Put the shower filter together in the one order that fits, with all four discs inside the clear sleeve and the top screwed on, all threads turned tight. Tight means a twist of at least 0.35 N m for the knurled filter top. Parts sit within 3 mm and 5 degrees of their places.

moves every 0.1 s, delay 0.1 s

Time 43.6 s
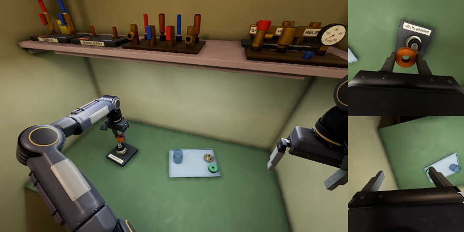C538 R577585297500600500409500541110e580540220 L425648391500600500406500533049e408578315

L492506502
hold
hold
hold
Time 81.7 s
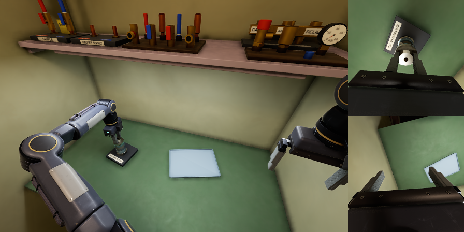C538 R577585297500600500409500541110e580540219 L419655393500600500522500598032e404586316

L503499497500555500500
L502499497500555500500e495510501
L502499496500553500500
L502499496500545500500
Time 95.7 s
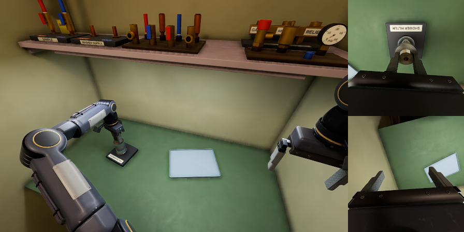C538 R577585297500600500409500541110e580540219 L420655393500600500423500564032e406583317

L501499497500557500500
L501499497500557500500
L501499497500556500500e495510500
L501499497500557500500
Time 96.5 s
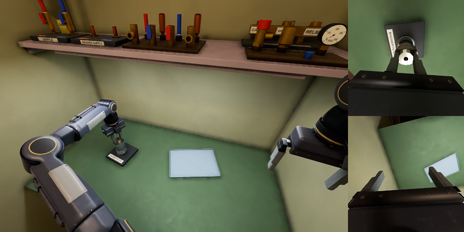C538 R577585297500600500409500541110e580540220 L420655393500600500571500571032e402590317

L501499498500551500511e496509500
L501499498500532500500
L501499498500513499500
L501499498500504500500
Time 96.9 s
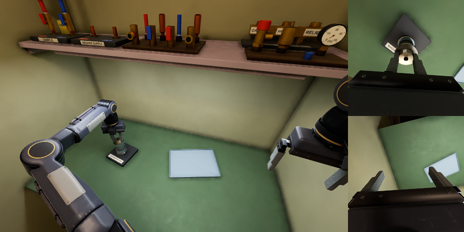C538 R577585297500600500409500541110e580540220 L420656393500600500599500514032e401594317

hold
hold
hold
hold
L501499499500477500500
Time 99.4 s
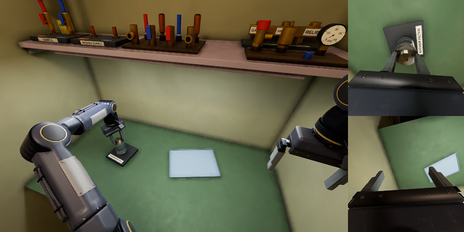C538 R577585297500600500409500541110e580540220 L420656393500600500439500421043e411577318

L501499499500444501500e507494501
L500499498500446501500
L500499498500444500500
L501498499501445500500
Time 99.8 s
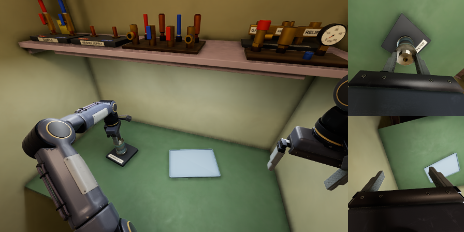C538 R577585297500600500409500541110e580540220 L420656393500600499508499400043e414574318

L501498499501447500500e507495501
L500499499500450500500
L500500499500455500484
L501498499500472500500
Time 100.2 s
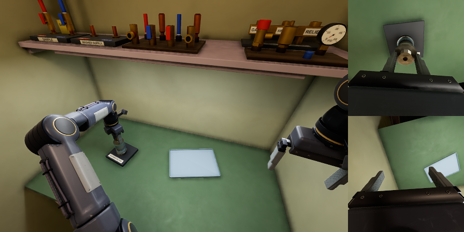C538 R577585297500600500409500541110e580540220 L420655393500600500577500436043e418571319

L500498498500490500500
hold
hold
L502499498500500500500
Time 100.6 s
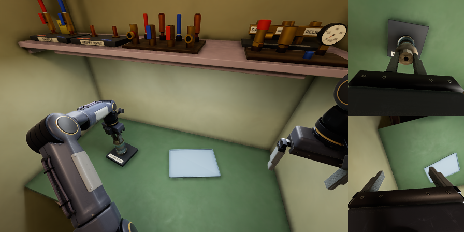C538 R577585297500600500409500541110e580540220 L419655393500600500591500458032e420570319

hold
L502499498500500500494
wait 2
L502499498500524500500e494504499
L502499498500547500500
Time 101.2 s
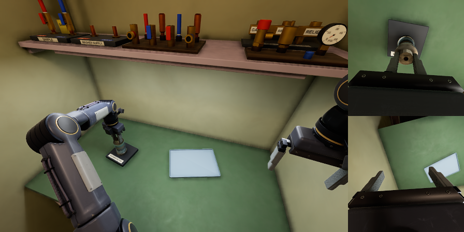C538 R577585297500600500409500541110e580540220 L420655393500600500591500459032e420570319

L502499498500555500500
L502499498500556500500e491508499
L502499498500556500500
L502499498500556500500
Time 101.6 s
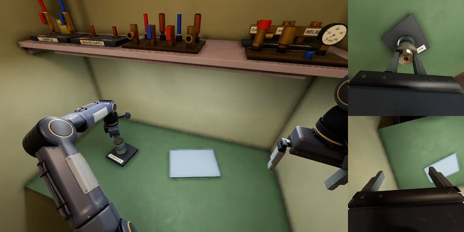C538 R577585297500600500409500541110e580540219 L419655393500600500538500408032e416572318

L502499498500556500500e491508499
L502499497500556500500
L502499497500557500500
L502499497500557500500e491509499
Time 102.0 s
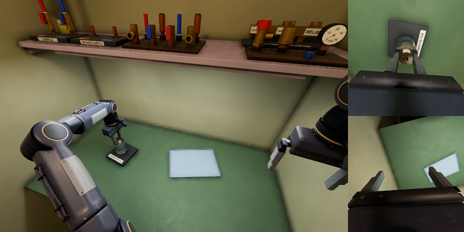C538 R577585297500600500409500541110e580540219 L420656393500600500449500414032e413575317

L502499497500557500500
L502499497500556500500
L502499497500557500500e492510500
L502499497500557500500
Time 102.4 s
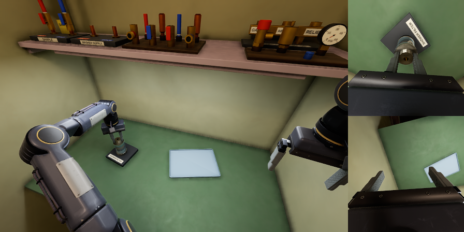C538 R577585297500600500409500541110e580540219 L420656393500600500402500481032e409579317

L501499497500556500500
L501499497500556500500e493510500
L501499497500556500500
L501499497500556500500
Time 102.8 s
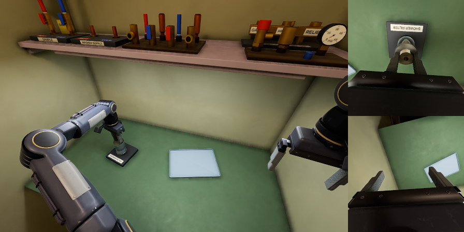C538 R577585297500600500409500541110e580540219 L420656393500600500419500559032e406583317

L501499497500557500500e494510500
L501499497500557500500
L500499497500557500500
L500499497500556500500e495510500
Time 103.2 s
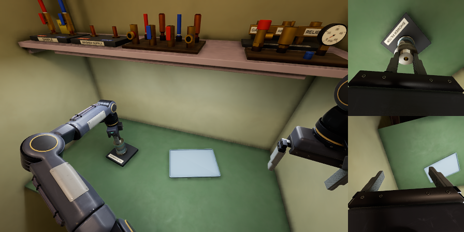C538 R577585297500600500409500541110e580540219 L420656393500600500490500600032e404586317

L500499497500557500500
L500499498500557500500e495511500
L501499498500556500500
L501499498500555500500
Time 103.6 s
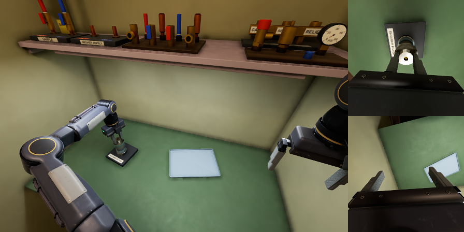C538 R577585297500600500409500541110e580540220 L420656393500600500567500574032e402590317

L501499498500552500500e496509500
L501499498500545500511
L501499498500528500500
L501499498500512500500
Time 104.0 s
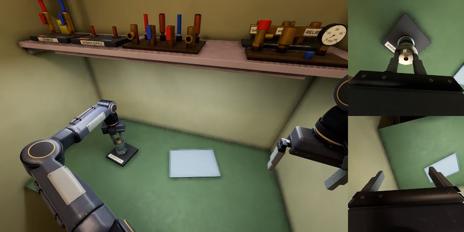C538 R577585297500600500409500541110e580540220 L420656393500600499599500513034e401593317

hold
hold
hold
hold
L500499499501477500500
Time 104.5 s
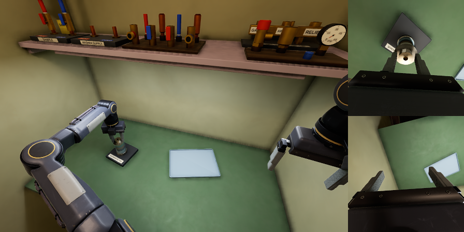C538 R577585297500600500409500541110e580540220 L420656393500600499600500508043e401594317

L500499499501455500500e501495498
L501498499500446500500
L501499499500446500500e504493501
L501498499500444500500
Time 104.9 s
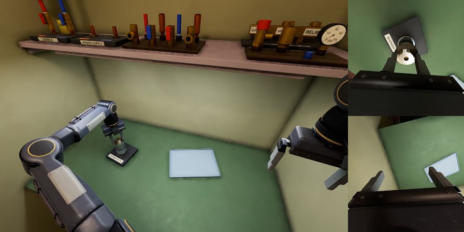C538 R577585297500600500409500541110e580540220 L420656393500600500576500565043e401591317

L500499499500445500500e504493501
L501499499500446500500
L500499499500445500500e504493500
L500498498500445500500
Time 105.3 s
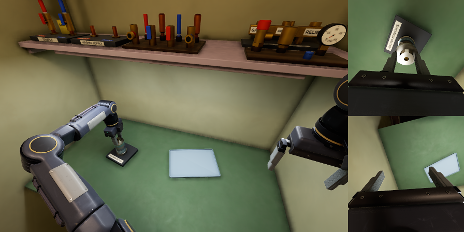C538 R577585297500600500409500541110e580540220 L420656393500600500504500600043e403588317

L500499498500444500500e504493500
L501498499500445500500
L501499499500446500500
L501499499500445500500e505493501
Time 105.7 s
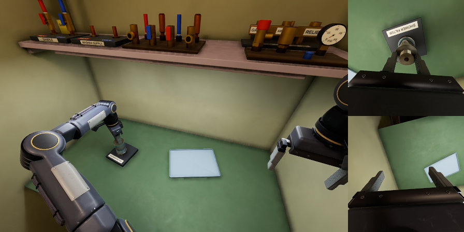C538 R577585297500600500409500541110e580540220 L420656393500600500437500577043e405584317

L501498499500446500500
L500499498500445500500
L500499499500445500500e506493501
L501499499500445500500
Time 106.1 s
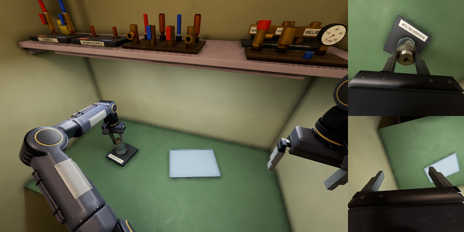C538 R577585297500600500409500541110e580540220 L420656393500600500400500496043e408580317

L501499499500445500500
L500498499500446500500e506493501
L500498499500445500500
L500499498500445500500
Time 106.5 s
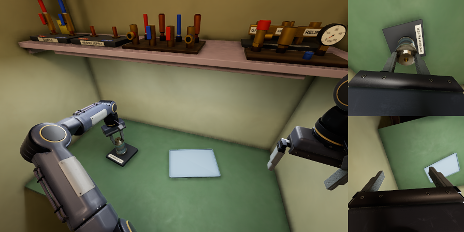C538 R577585297500600500409500541110e580540220 L420656393500600500427500432043e411577318

L501499499500448500500e507494501
L500499499500454500500
L500499499500465500484
L501498498500480500500
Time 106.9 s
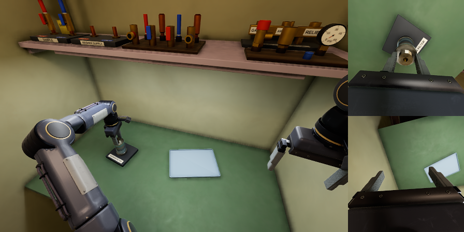C538 R577585297500600500409500541110e580540220 L420656393500600500502500400043e414575318

L501498498500491501500
hold
L501499497500500500500
hold
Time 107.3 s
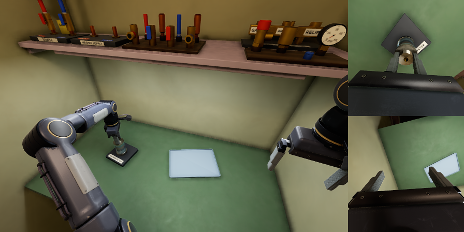C538 R577585297500600500409500541110e580540219 L420656393500600500515500401032e415573318

L501499497500501500494
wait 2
L501499497500522500490e494506499
L501499497500543500500
L501499498500551500500
L501499498500553500500
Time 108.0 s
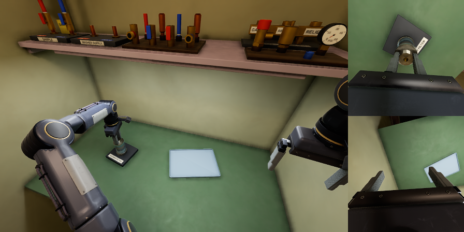C538 R577585297500600500409500541110e580540219 L420656393500600500485500401032e413575318

L501499498500553500500e491509499
L501499498500552500500
L501499498500551500500
L501499498500552500500e493509499
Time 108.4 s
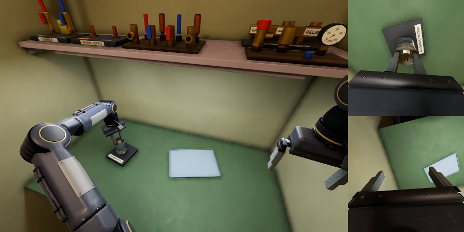C538 R577585297500600500409500541110e580540220 L420656393500600500420500440032e410578317

L501499498500552500500
L501499498500551500500
L501499498500551500500e493509500
L501499498500551500500
